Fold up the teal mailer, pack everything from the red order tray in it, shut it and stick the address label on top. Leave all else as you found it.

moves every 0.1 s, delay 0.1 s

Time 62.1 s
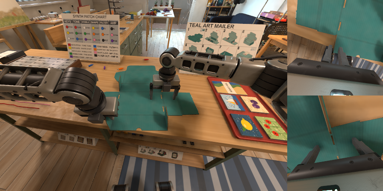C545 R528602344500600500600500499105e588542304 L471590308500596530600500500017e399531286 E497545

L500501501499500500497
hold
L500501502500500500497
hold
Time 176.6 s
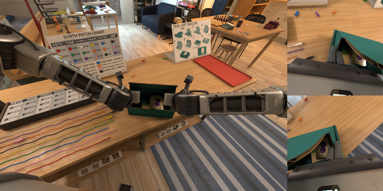C548 R541603336508569572599502487002e604545282 L488603341507569572600498492023e423528310 E508548

L501498503507521510540e482509493
L502497504510529514540e474514489
Re500502499 L502497504511532515513e471514486
L503497504511532515500e473508485
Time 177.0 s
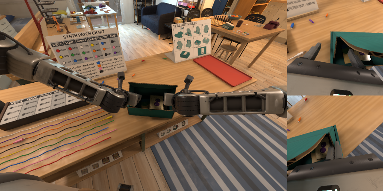C548 R541603336508570572599502487002e605545282 L489602343520564574591515462091e414532306 E508548

L503497503512532514500e476503485
L503498502511532515500e478502485
L502497502511532515500e479501484
L502497502511532515500e482498486
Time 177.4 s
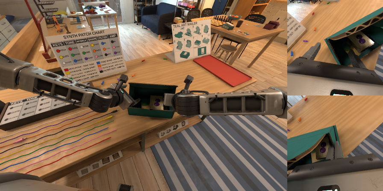C548 R541603336508569572599502487002e605546282 L490601344541559570558542430091e404533299 E508548

L502498501511532515500
L502499501511532514500e493487494
L501499501511532514500
L500499500509524511500
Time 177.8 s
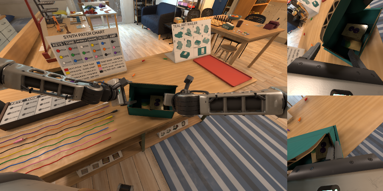C548 R541604336508570571599502487002e604546282 L491601344559559555510562422091e401528297 E508548

L501499500504512506500
hold
L500500500500500500500
hold
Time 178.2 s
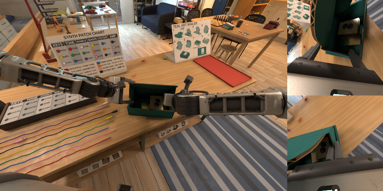C548 R541604336508570571599502487002e604546282 L491601344563561548492567426091e402525297 E508548

hold
R501499499500499499540 L501500500500500500471
R502496496500497498540
R506484485499495497540 L500500500
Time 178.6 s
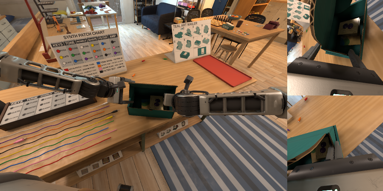C548 R541603336507570571599501489023e605545282 L491601345563561549492567426067e402525297 E508548

R511474475497493497537
R521477476495489496500e529475476
R530487483493486494500
R533491487492484494500
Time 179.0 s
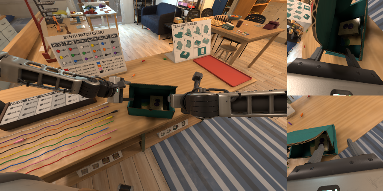C548 R548594327502573568600495502075e617536272 L491600345563561549492567426065e401525297 E508548

R529490489492483494500
R521485493493483494500
R512480497493484494500
R502475502492484493500
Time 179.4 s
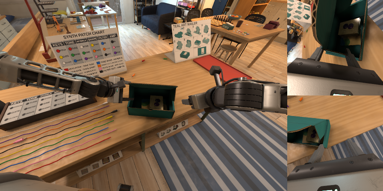C548 R559589323493580559595488528075e626528259 L491600345563561549493567426065e401525297 E508548

R494471505492484493500e494475506
R489467507492483493500
R487466507492483493500
R486467507492484494500
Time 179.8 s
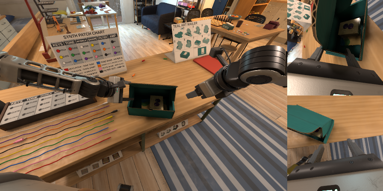C548 R556576325488588547584483552075e622518262 L491600344563561549493567426065e401525297 E508548

R485469507492484494500
R482476508492483494500
R478484509492483494500
R474495511493484494500
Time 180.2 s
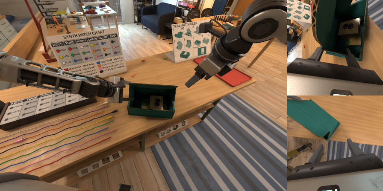C548 R549564328487593533567484572075e614511271 L491600344563561549493567426065e401525297 E508548

R471503512493484493500e468494530
R468509513493483493500e464496530
R467512513493483494500e462500529
R467513513492484494500
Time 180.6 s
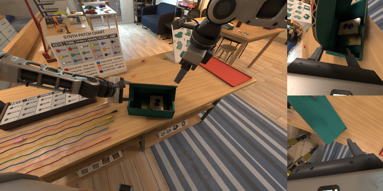C548 R538565333489597521548487586075e603510281 L491600344563561549493567426065e401525297 E508548

R467513513492484494500
R467513513493484494500
R469513512494484494500
R474515505495487495500
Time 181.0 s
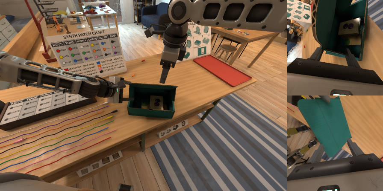C548 R523570339495600507525495597075e584513292 L491600344563561549493567426065e401525297 E508548

R480519498496491496500
R489521492498495498500
R495523488501498500500e502505501
R498526492506500500500
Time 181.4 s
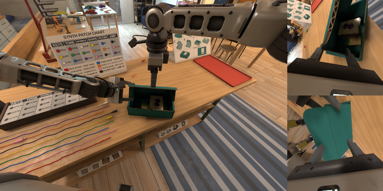C548 R514579338500600500509500600075e574518297 L491601344563560549492568427065e401526297 E508548

R500528498510501499500
R501526505514501499500
R501522512518501499500
R502517518520500499500
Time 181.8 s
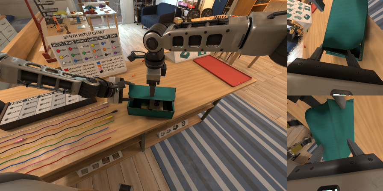C548 R514589337502599515509485598075e576519296 L491601345563560549493568427065e401526297 E508548

R503511521521500499500
R503505521521501499500e499494499
R502500520520501499500
R502495518520500498500
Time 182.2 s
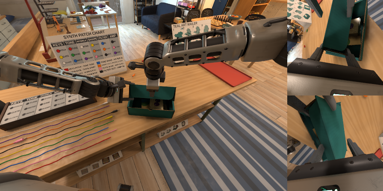C548 R515593345504590543509457590075e575518296 L491600345562561549493567426065e401525297 E508548

R502493514518500499500
R502496506505500500500
R501501499491501501500
R501503496484501502500
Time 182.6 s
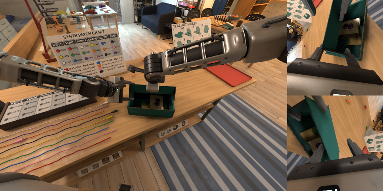C548 R515591349506584554508445583075e575517296 L491600345562561549493567426065e402525297 E508548

R500503494483500502500
R500503495483500502500
R500503495482500502500
R500503496482501502500
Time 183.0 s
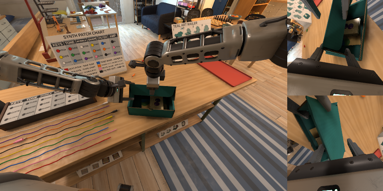C548 R515593346504595531509469595075e574521297 L491600345562561549493567426065e402525297 E508548

R500503496482501502500e491510503
R500503496482500502500e489511503
R500503497482500502500e486513503
R500503497482501502500
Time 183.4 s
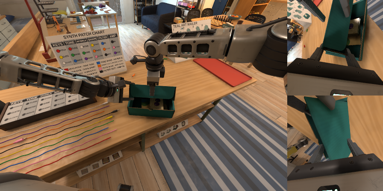C548 R515595344501600504509496599075e569526298 L491600345562561549493567426065e402525297 E508548

R500503497482501502500
R500502496482500502500
R500502496484500502500
R499501498490500501500
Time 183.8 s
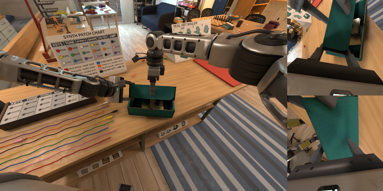C548 R515596343498597476510524597075e559533299 L491600345562561549493567426065e402525297 E508548

hold
hold
hold
L500500500500501500520
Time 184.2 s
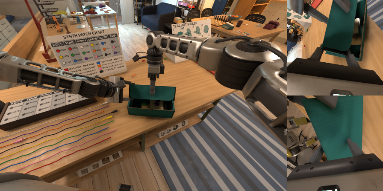C548 R515596342497596471509529595075e556534299 L491600345563560549493567426065e401525297 E508548

L496499499
L479494497
L462488495499499501500
L461488495496493500500
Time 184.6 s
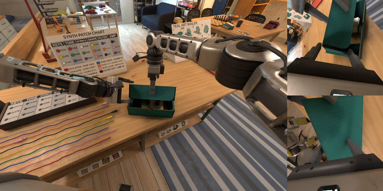C548 R515596342497596471509529595075e556534299 L485599344563561549493567426085e395522291 E508548

L470491496492488500500e487486481
L479494498490486500500e492491487
R500503499501500500500 L485495499490485500500e494494491
R500508498507500499500 L487497499490485501500e496496494
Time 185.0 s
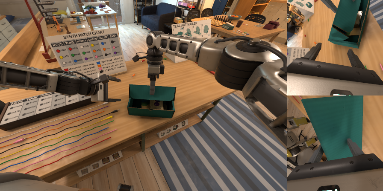C548 R515596342498596471509529595075e557533299 L473595342554566552506558419085e391518284 E508548

R500514496513500499500 L489496499490485501500e499497497
R500517494516501499500 L489497498491485500500e498499496
R500518493517501499500e525490498 L489497498491484500500e497501496
R500519494516500498500 L489497499490484500500e497502497
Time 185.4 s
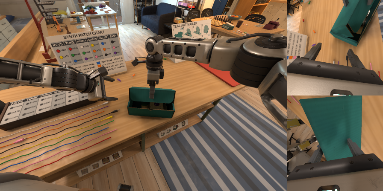C548 R514600341499600490510510599075e568530299 L468593341542574553525546415085e389517282 E508548

R500518494515500498500 L489497499490485500500e498503498
R500518494515500499500 L489497499490485500500e499504499
R500517494514500499500 L489497498490485500500e499504499
R500511495508500500500 L489497498491485500500e500504500
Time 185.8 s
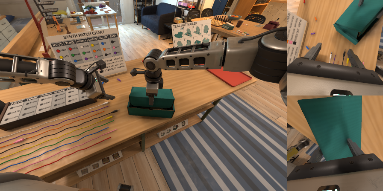C548 R514607339502599515510485598076e572527298 L463592340530582549545534417085e388519281 E508548

L489497498491485500500e498505499
R500503497 L490496497490485501500e499506501
R500503497499500500500 L491496497491486501500e500505502
L494498499495491500500e502501502
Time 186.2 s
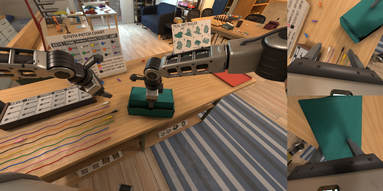C548 R514609338502598520510480597076e573527298 L459590339519588543563523425085e388521282 E508548

Le500499500
L500500500
R500502498
hold
